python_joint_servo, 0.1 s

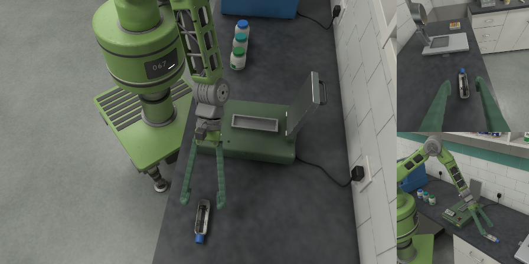R joints 6 47 109 67 -26 -34, 744 -194 80, 48 -45 -75, -68 -73 0, 82. Torso joints 114. Camera 1029 -373 926, -48 30 -83, 57 82 -4
arm.servo_j([0.096, 0.816, 1.908, 1.165, -0.454, -0.601])
arm.gripper.move(0.082)
torso.move(0.114)

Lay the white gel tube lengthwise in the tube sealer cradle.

arm.servo_j([0.096, 0.815, 1.908, 1.167, -0.455, -0.603])
arm.gripper.move(0.079)
